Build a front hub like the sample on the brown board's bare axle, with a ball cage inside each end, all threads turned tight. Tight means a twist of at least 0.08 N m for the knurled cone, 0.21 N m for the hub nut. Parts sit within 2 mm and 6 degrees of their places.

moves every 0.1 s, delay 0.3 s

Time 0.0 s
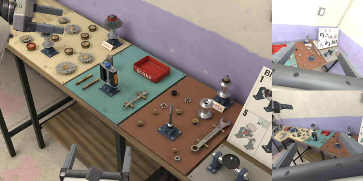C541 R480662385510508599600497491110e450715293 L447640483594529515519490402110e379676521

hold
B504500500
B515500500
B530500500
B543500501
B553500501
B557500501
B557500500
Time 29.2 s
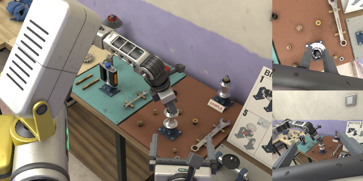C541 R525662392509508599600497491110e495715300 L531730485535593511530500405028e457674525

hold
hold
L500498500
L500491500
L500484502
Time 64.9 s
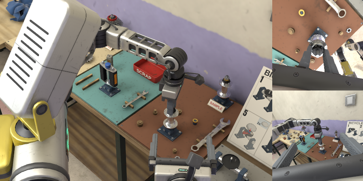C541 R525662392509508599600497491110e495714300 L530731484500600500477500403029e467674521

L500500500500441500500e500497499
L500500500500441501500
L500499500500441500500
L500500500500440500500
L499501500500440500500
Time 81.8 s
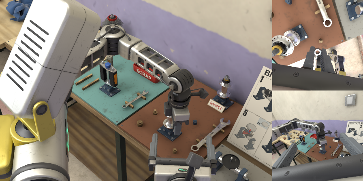C541 R525662392509508599600497491110e495714300 L533735464500600500518500402016e480676513

L499491510500461500500
L499491509500461500500e494493504
L499491510500461500500
L499490510500461500500
L498490511500462500500
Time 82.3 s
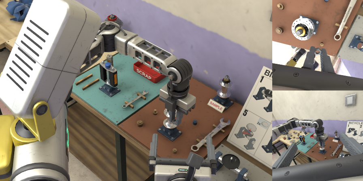C541 R525662392509508599600497491110e495714300 L532729470500600500584500445016e476673516

L498490512500462500500
L498490512500461501500
L499489513500461501500
L498489515500462500500
L498492516500465500500
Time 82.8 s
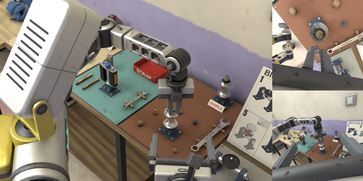C541 R525662392509508599600497491110e495714300 L531724476500600500600500508016e472672518

L498496516500471500500
L499503511500482500500e494497503
L499508505500493500500
L499506502500498500500
L500503500
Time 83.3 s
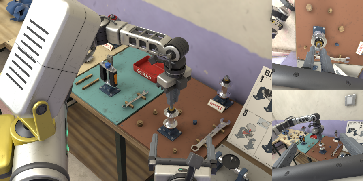C541 R525662392509508599600497491110e495714300 L530721484500600500575500567016e468670520

hold
hold
L499504500
L499508501
L500508501
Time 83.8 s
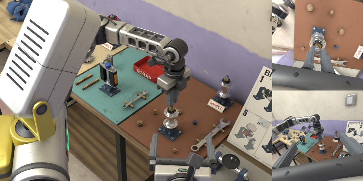C541 R525662392509508599600497491110e495714300 L530723484500600500573500568016e467671521

L500506500
L500506500
L500505500
L500503500
hold
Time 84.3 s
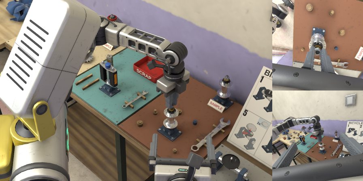C541 R525662392509508599600497491110e495714300 L530726485500600500573500568016e467672521

hold
L500501500500525500500
L500501500500550500500
L500501500500559500500
L499501500500559500500
L499501500500559500500
